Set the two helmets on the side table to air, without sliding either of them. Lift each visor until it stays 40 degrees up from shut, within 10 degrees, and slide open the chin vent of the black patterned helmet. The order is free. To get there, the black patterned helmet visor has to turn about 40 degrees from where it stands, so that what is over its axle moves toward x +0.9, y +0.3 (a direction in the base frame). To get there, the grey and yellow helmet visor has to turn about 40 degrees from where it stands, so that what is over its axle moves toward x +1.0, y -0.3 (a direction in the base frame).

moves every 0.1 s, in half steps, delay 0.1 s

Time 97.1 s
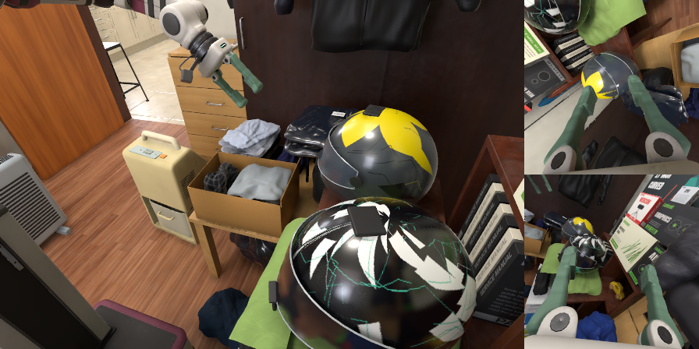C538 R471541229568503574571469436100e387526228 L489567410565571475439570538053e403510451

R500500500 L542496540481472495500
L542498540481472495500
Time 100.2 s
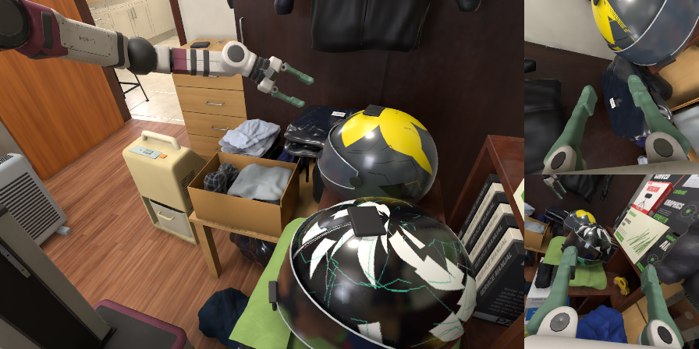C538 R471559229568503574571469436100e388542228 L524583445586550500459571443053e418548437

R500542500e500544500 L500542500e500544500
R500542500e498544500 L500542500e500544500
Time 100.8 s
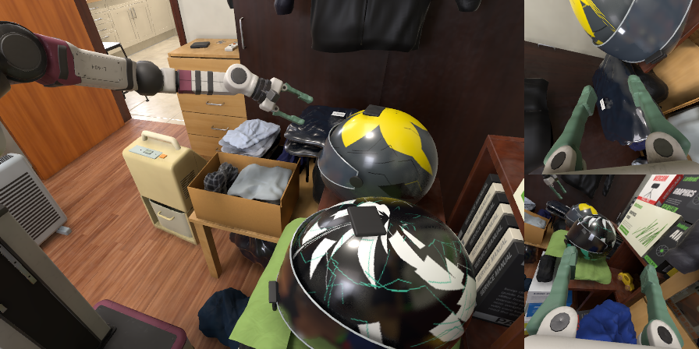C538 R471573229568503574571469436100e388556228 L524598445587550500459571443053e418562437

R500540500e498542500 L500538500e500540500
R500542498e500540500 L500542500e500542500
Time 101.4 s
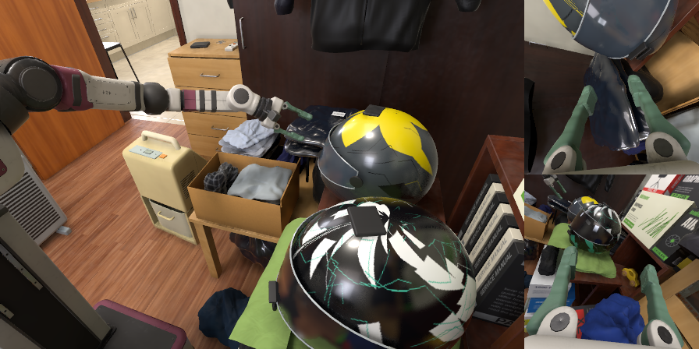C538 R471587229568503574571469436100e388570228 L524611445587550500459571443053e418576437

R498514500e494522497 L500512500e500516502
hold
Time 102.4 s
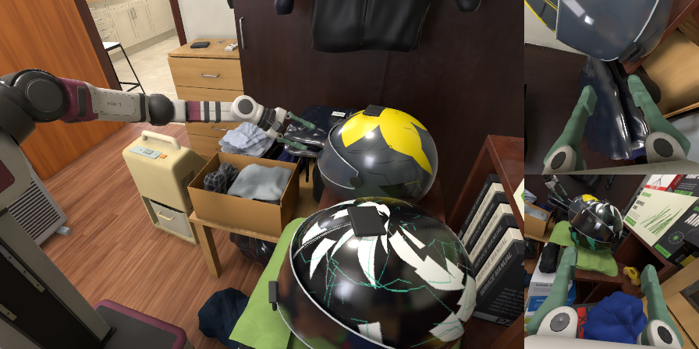C538 R471590229568503574571469436100e387575228 L527619442587550499459571442053e422583433

L521520483
L514510488
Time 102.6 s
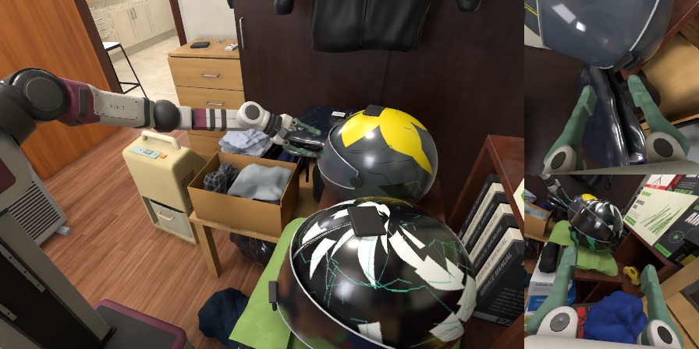C538 R471591229568503574571469436100e387575228 L531623439586550499458571443053e426585428

hold
L502502498
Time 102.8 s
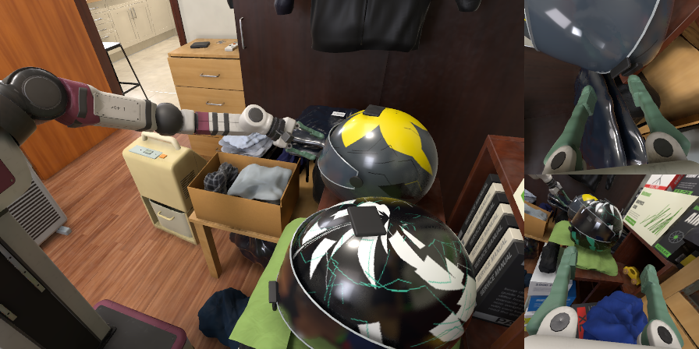C538 R471591229568503574570469436100e387575228 L533624438587550499459571443053e428586425

hold
hold
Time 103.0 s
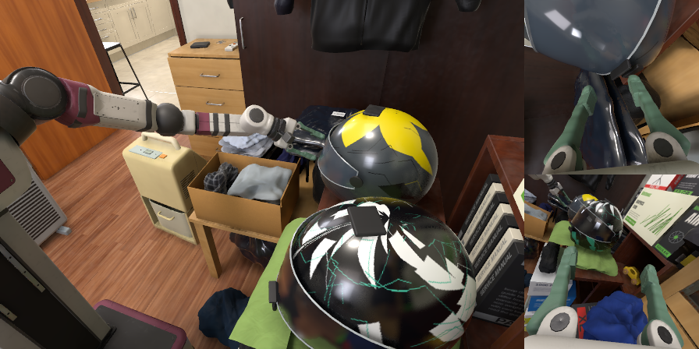C538 R471591229568503574571469436100e387575228 L533624438586550500459571443053e428586425

L505496497
L511492494
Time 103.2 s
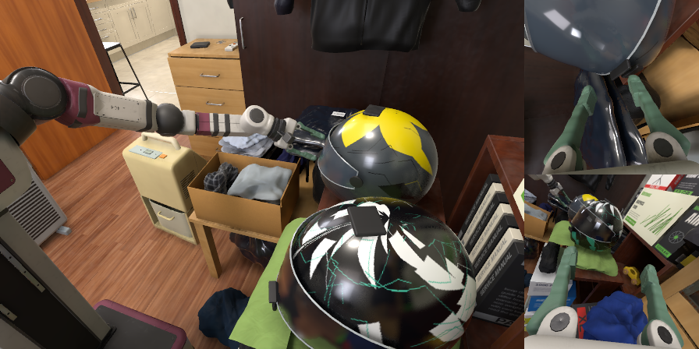C538 R471591229568503574571469436100e387575228 L533624438586550500459571443053e428586425

L509490493
L505486497
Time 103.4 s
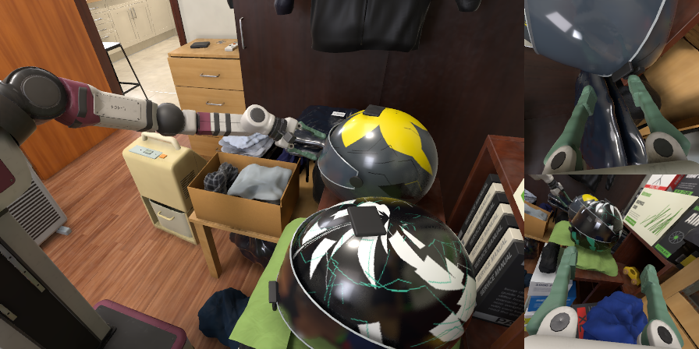C538 R471591229568503574571469436100e387575228 L534623437587550500459571443053e430585424

L497466504
L493444507
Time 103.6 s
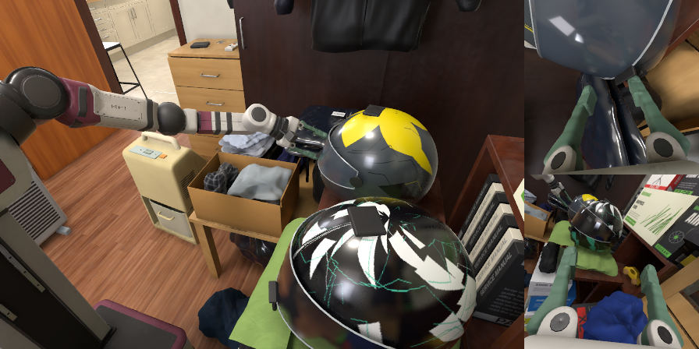C538 R471591229568503574571469436100e387575228 L535622437586550500459571443053e430585424

L491428505
L493420503
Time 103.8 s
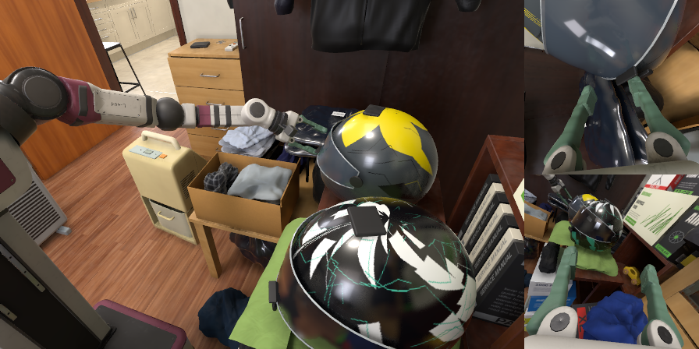C538 R471591229568503574571469436100e387575228 L534617438586550500459571443053e428582428

L500418498
L507422495
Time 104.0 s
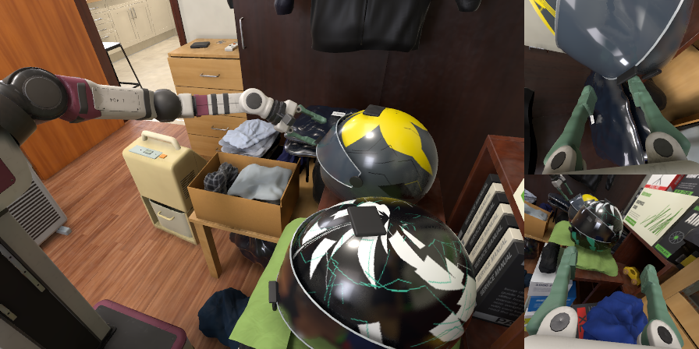C538 R471591229568503574571469436100e387575228 L533608438586550500459571443053e427577433

L509434493
L510452491
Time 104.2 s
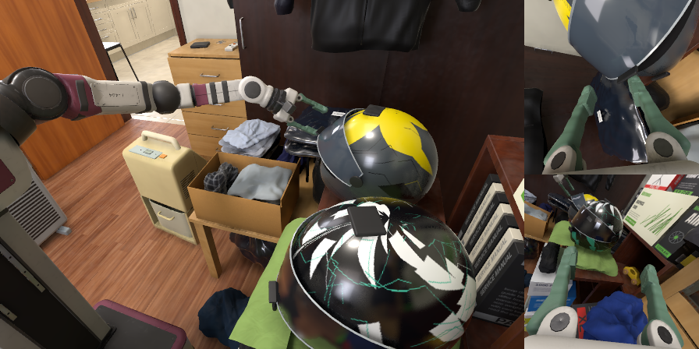C538 R471591229568503574571469436100e387575228 L534600438586550500459571443053e427573435

L505474495
hold
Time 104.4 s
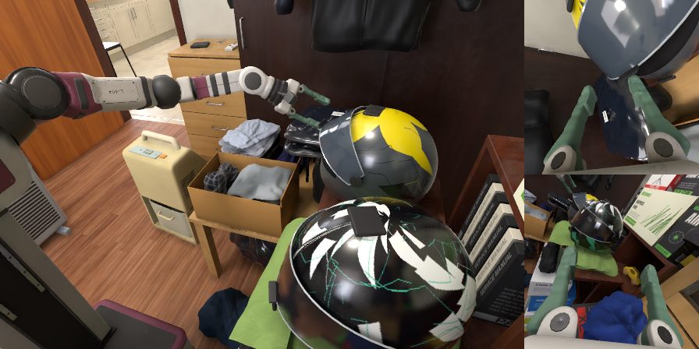C538 R471591229568503574571469436100e387575228 L535594437586550500459571443053e428570435

L500498500
hold
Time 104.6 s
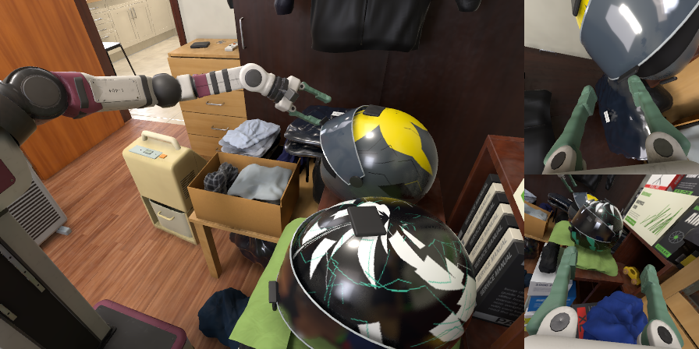C538 R471591229568503574571469436100e387575228 L535593437586550500459571443053e428570435

L498500500500500500509
L487500508
L475500516498500500500
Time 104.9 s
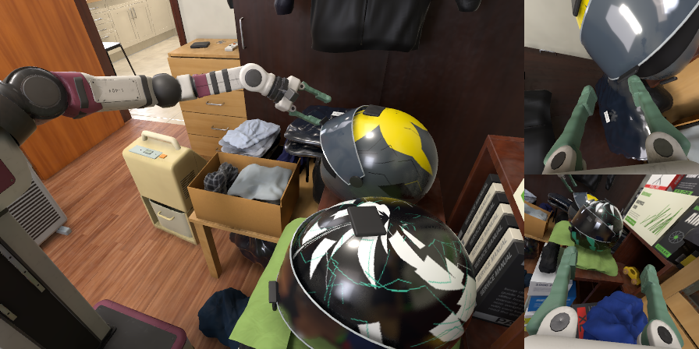C538 R471591229568503574571469436100e387575228 L535593437586550500459571443053e428570435

L475504514492506497500
L478506510489510496500
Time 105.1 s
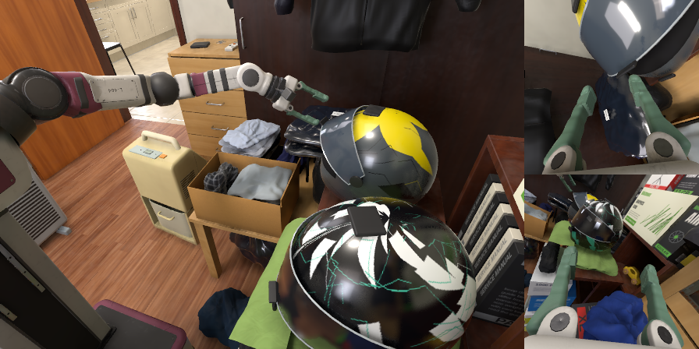C538 R471591229568503574571469436100e387575228 L533593438586550499459570442058e426569437

L479508515485510493500
L477506518483510491500
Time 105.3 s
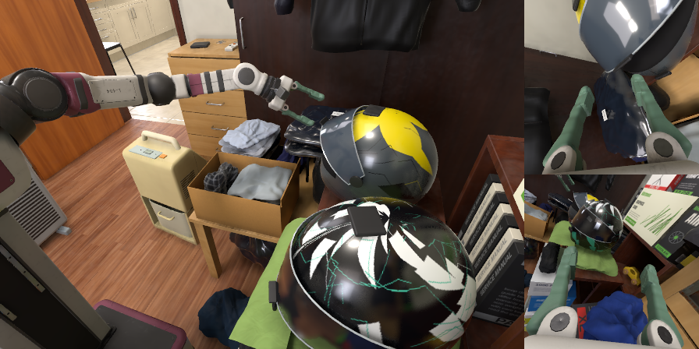C538 R471591229568503574571469436100e387575228 L530594439587549494457569441062e423570439

L474508522482508487500
L474510522482506485500
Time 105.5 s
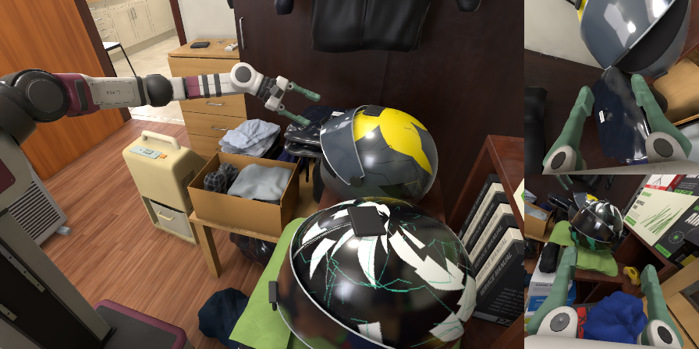C538 R471591229568503574571469436100e387575228 L528594441588546488457566438062e420571440

L475516518483506483500
L474522512481506481500
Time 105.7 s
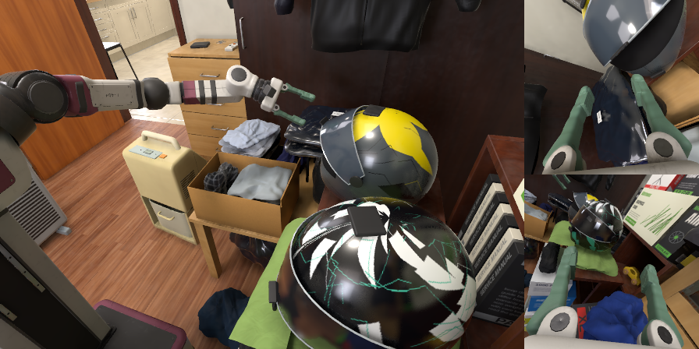C538 R471591229568503574571469436100e387575228 L525595444590540483459564435062e417574441

L471528503479504478500
L469532493480504476500
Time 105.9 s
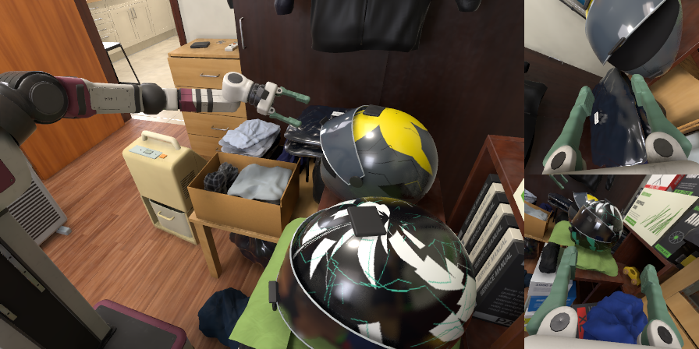C538 R471591229568503574571469436100e387575228 L522598445592532478462562431062e413578441

L466534486480502474500
L463534480480500474500
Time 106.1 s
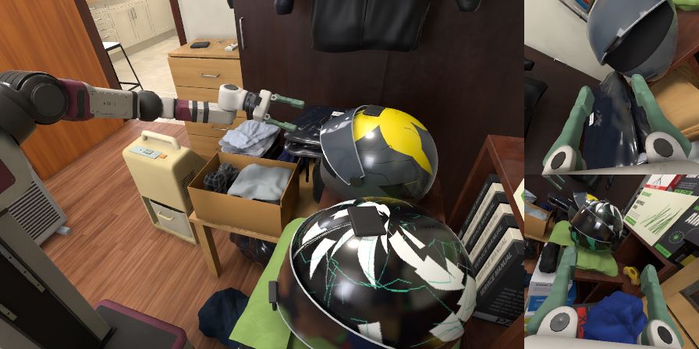C538 R471591229568503574571469436100e387575228 L518602445594523474466559427062e409583440

L460532475482498475500
L460528473484496477500
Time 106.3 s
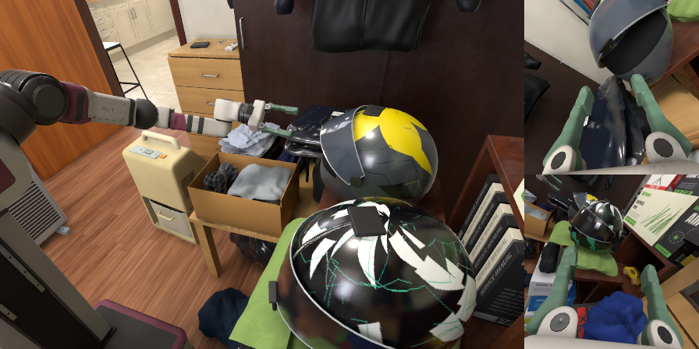C538 R471591229568503574571469436100e387575228 L514605443595511472471557423062e405588439

L460522471483494479500
L459516469483492481500
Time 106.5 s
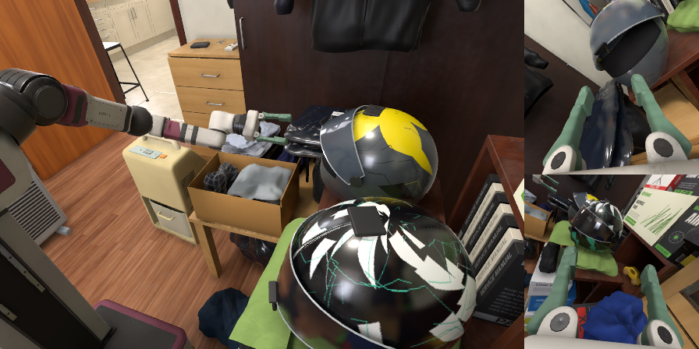C538 R471591229568503574571469436100e387575228 L510609440596501473477554419062e399593438

L461510465485490483500
L464508463488490488500
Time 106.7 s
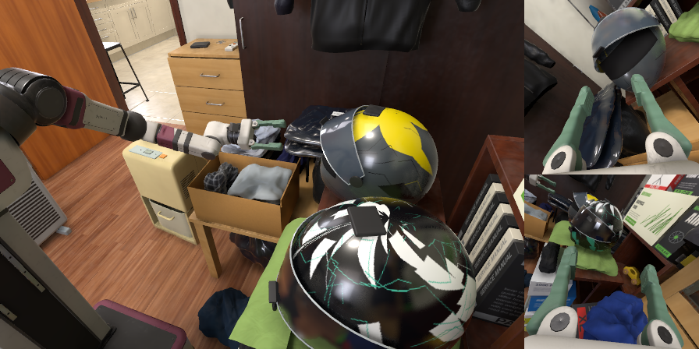C538 R471591229568503574571469436100e387575228 L505611436597492476483550415062e394595437

L468506460489490494500
L471504455488492498500
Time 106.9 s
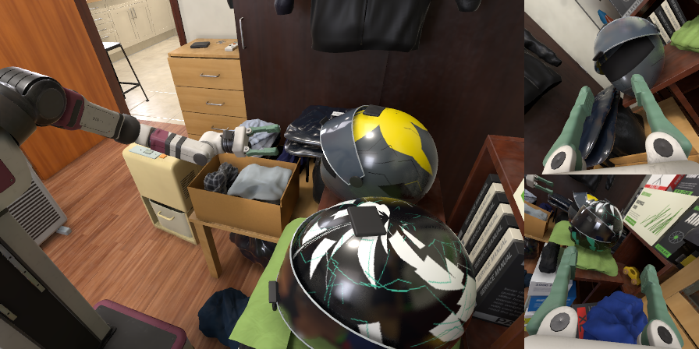C538 R471591229568503574571469436100e387575228 L501612432597486481489546412062e390597436

L474502449488494502500
L477502443489494506500
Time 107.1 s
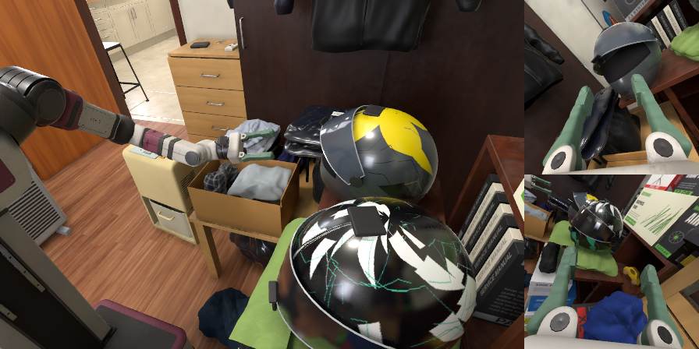C538 R471591229568503574571469436100e387575228 L498612427598484485493542409062e386597436

L480502436488494508500
L484502428488494510500
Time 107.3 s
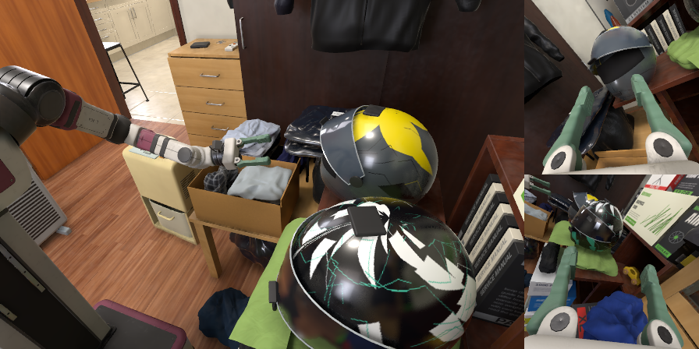C538 R471591229568503574571469436100e387575228 L495613421598485488495537407062e384596437

L484502424490494512500
L485502420489492516500
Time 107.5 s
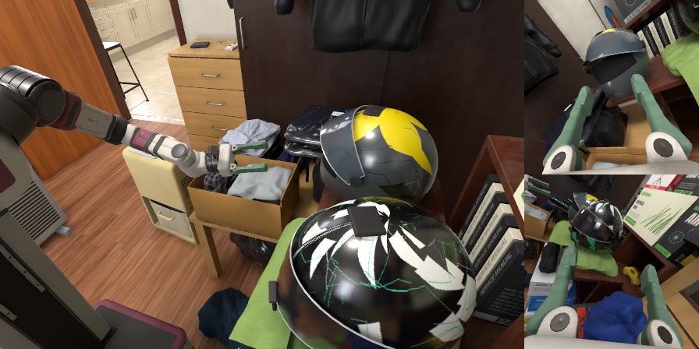C538 R471591229568503574571469436100e387575228 L493613413599488492496532406062e383597436

L486502414488492520500
L487504409490492523500
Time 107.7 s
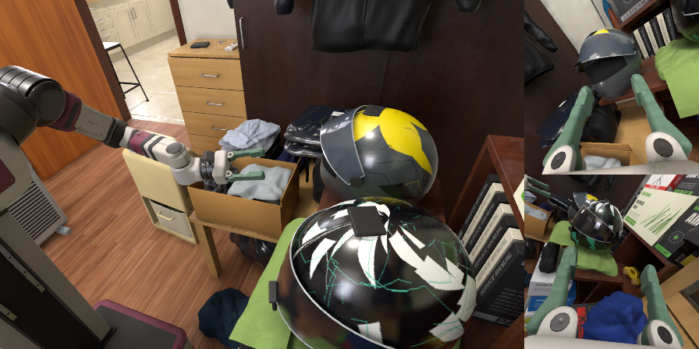C538 R471591229568503574571469436100e387575228 L491613404600493496498528404062e383599434

L486504402491492527500
L487504396491492531500
